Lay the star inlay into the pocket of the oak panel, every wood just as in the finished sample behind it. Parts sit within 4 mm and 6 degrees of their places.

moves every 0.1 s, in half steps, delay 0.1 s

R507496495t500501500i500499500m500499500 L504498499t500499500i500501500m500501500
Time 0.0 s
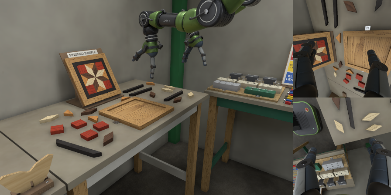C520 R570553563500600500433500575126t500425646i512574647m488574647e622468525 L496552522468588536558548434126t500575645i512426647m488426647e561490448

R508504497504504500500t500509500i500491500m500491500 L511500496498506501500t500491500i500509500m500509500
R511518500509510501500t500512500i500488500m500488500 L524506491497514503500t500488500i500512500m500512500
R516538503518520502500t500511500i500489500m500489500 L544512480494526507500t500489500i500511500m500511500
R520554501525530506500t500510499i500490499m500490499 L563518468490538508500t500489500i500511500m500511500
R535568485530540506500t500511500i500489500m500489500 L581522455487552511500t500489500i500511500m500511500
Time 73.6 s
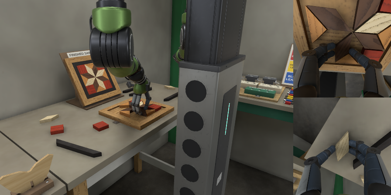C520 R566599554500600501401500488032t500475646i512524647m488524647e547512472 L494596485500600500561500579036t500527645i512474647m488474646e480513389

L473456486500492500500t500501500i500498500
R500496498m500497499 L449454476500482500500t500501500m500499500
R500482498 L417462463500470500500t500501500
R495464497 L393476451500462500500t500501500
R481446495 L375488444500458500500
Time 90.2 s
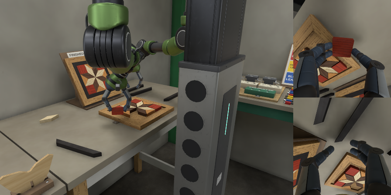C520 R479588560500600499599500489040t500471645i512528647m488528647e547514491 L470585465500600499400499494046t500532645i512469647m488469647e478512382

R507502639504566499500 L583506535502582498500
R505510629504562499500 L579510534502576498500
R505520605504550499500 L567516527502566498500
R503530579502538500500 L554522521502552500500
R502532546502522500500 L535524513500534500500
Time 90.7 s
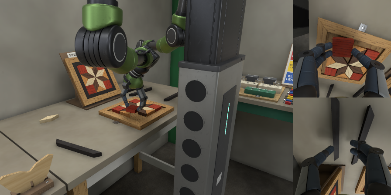C520 R480589588500600499585500447040t500471645i512528647m488528647e538512507 L487587472500600499413500549046t500532645i512469647m488469647e474512385

R501528520502512500500 L519522505
R501516504 L508514501502506498500
L502508498502502498500
hold
hold
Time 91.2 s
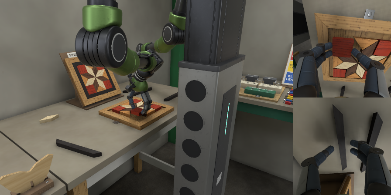C520 R480595594500600500579500438040t500471645i512528647m488528647e535511512 L491591474500600500421500561046t500532645i512469647m488469647e474513386

hold
L502502498502500498500
L502506498504500497500
L502512498
L502518498
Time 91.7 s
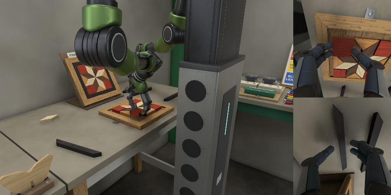C520 R480595594500600500579500438040t500471645i512528647m488528647e535511512 L491592474501600501421500561046t500532645i512469647m488469647e474512386

L502520498
L500520498
L500516500
L500512500
L502508498
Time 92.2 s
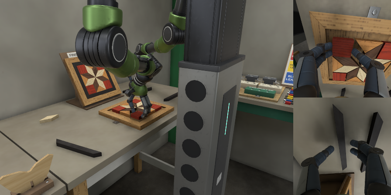C520 R480595594500600500579500438040t500471645i512528647m488528647e535511512 L491596474501600501421500561046t500532645i512469647m488469647e474513386

hold
hold
hold
L500500498t500496500i500503500
L500502498t500499500i500501500m500501500
Lt500501500i500499500m500499500
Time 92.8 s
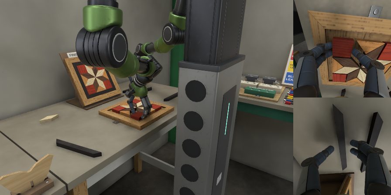C520 R480595594500600500579500438040t500471645i512528647m488528647e535511512 L491596474501600501421500561046t500532645i512469647m488469647e474513387

L502498498t500502500i500498500m500498500
L500484498t500503500i500496500m500496500
L496468499t500503500i500497500
L473456498500496500500
L445454499500494500500
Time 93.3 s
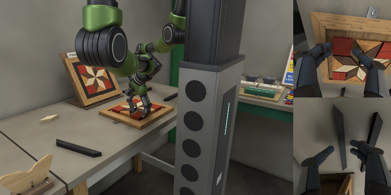C520 R480595594500600500579500438040t500471645i512528647m488528647e535511512 L491594474501600501421500561053t500535645i512465647m488465647e474513386

L411462499500490500500
L384476497500488500500
L368488498500488500500
L360494497500488502500
L358498497498486502500
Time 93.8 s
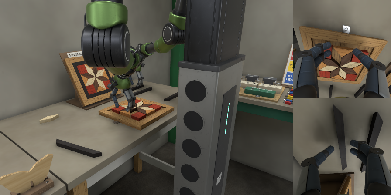C520 R480595594500600500579500438040t500471645i512528647m488528647e535511512 L470588474503600501417502556054t500536645i512465647m488465647e478512380

L358498497499486504500
L358500499501486504500
L358500499501486504500
L358500497500486502500
L358498497500486502500
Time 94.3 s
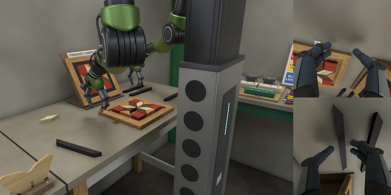C520 R480595594500600500579500438040t500471645i512528647m488528647e535511512 L441588474502600501412501547054t500536645i512465647m488465647e486513386

L358498497498486502500
L360498499498486502500
L360500499498488502500
L360500499499488504500
L364504498499488504500
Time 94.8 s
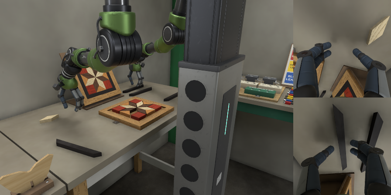C520 R480595594500600500579500438040t500471645i512528647m488528647e535511512 L411588474502600500408502538054t500536645i512465647m488465647e482514401

L372508499500488502500
L396520497500490502500
L422528497500492502500
L455530497
L477526498
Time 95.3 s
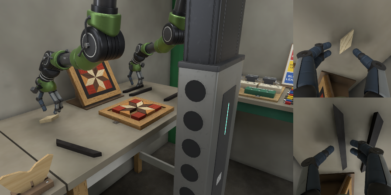C520 R480595594500600500579500438040t500471645i512528647m488528647e535511512 L388592474501600500405501532054t500536645i512465647m488465647e469513413

hold
hold
hold
hold
L502504500t500499500i500501500m500501500
L502506500t500495499i500504499m500504499
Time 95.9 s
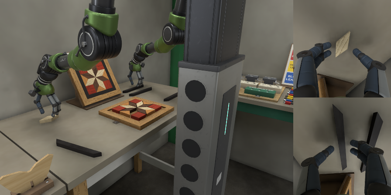C520 R480595594500600500579500438040t500471645i512528647m488528647e535511512 L387594474500600500405500531054t500536645i512465647m488465647e466512415

L502508500t500497500i500503500m500503500
L502508500
L502514500t500496500i500503500m500503500
L502520500t500499500i500501500m500501500
L502520500t500495499i500503499m500504499
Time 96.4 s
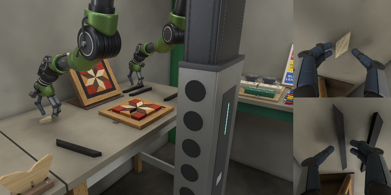C520 R480595594500600500579500438040t500471645i512528647m488528647e535511512 L387596474500600500405500531047t500532645i512468647m488468647e466512415

L502516500t500501500i500501500m500501500
Li500500501
Li500499501
hold
hold
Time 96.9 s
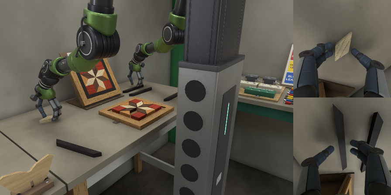C520 R480595594500600500579500438040t500471645i512528647m488528647e535511512 L387599475500600500405500531045t500532645i512469647m488470646e465512416

L500500498t500492500i500509499m500508500
L500502498t500489500i500513499m500512500
Lt500489500i500512500m500512500
Lt500498500i500502500m500501500
Lt500498499i500502499m500501499
hold
Lt500494499i500505499m500505499
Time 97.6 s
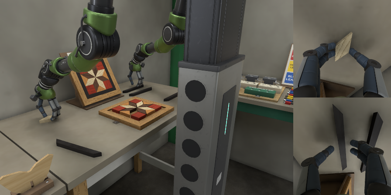C520 R480595594500600500579500438040t500471645i512528647m488528647e535511512 L387600474500600500405500531032t500525645i512476647m488476647e464512416

L502496498t500494499
L502484498
L506466497500498502500
L516446499
L535432502500496500500
L568436505500492500500
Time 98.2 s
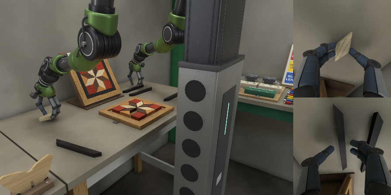C520 R480595594500600500579500438040t500471645i512528647m488528647e535511512 L387595474500600500405500530031t500525646i512477647m488476647e467512415

L597448508500486500500
L621468510500484500500
L632482513500482500500
L636494512500482498500
L636498512500482498500
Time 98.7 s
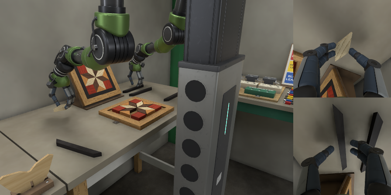C520 R480595594500600500579500438040t500471645i512528647m488528647e535511512 L407586476499600500402499522031t500525646i512477647m488477647e478514406

L636500512500482498500
L636500512500482498500
L636500512500482500500
L636500512500484500500
L638500512500484498500
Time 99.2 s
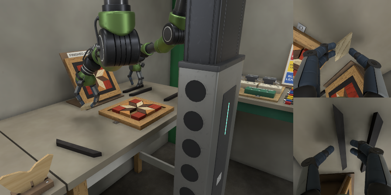C520 R480595594500600500579500438040t500471645i512528647m488528647e535511512 L435585479499600500400499509031t500525646i512477647m488477647e482514398

L638500512500482498500
L636500514500482498500
L636500514500482498500
L632504513500484498500
L625508510499484496500
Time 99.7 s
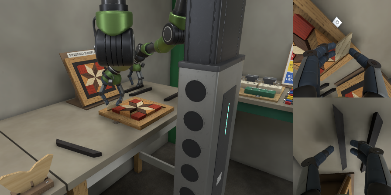C520 R480595594500600500579500438040t500471645i512528647m488528647e535511512 L463585482498600500400498497031t500525646i512477647m488477647e480514398

L605516509499486496500
L580524507500490498500
L551526504500494498500
L527524502
L510516500
